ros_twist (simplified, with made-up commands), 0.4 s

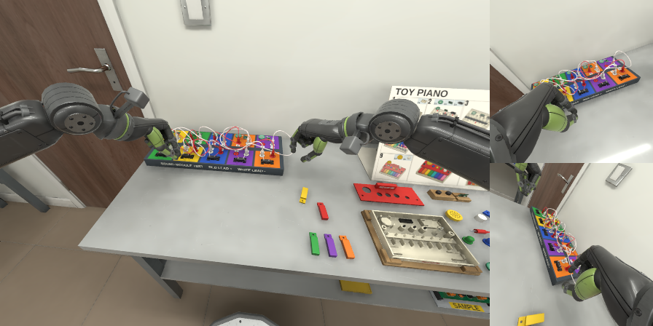R 520 -103 139, 17 22 -96, 64 72 28, 11, tips 15 28 124, 15 65 125, 7 44 74, -10 40 66, -21 39 60. L 466 231 154, 1 -39 -92, -100 -4 0, 0, tips 14 -42 123, 17 -53 126, 7 -44 68, -10 -41 60, -22 -40 55. Base. Head 6 42. Camera 105 9 466, 74 7 -67, 10 -100 0

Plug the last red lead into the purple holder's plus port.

right_twist: {linear: {x: -0.064, y: -0.034, z: 0.021}, angular: {x: 0.28, y: 0.50, z: -1.01}}
right_gripper: {position: 0.011}
right_thumb: {thumb_x: 0.000, thumb_y: 0.000, thumb_z: 0.000}
right_index: {index_x: 0.000, index_y: 0.000, index_z: 0.000}
right_middle: {middle_x: 0.000, middle_y: 0.000, middle_z: 0.000}
right_ring: {ring_x: 0.000, ring_y: 0.000, ring_z: 0.000}
right_little: {little_x: 0.000, little_y: 0.000, little_z: 0.000}
left_twist: {linear: {x: -0.001, y: -0.139, z: 0.012}, angular: {x: 0.00, y: 0.00, z: -0.03}}
left_gripper: {position: 0.000}
left_thumb: {thumb_x: 0.000, thumb_y: 0.000, thumb_z: 0.000}
left_index: {index_x: 0.001, index_y: -0.004, index_z: 0.000}
left_middle: {middle_x: 0.000, middle_y: 0.000, middle_z: 0.000}
left_ring: {ring_x: 0.000, ring_y: 0.000, ring_z: 0.000}
left_little: {little_x: 0.000, little_y: 0.000, little_z: 0.000}
cmd_vel: {linear: {x: 0.000, y: 0.000}, angular: {z: 0.000}}
head: {pan: 0.00, tilt: 0.00}
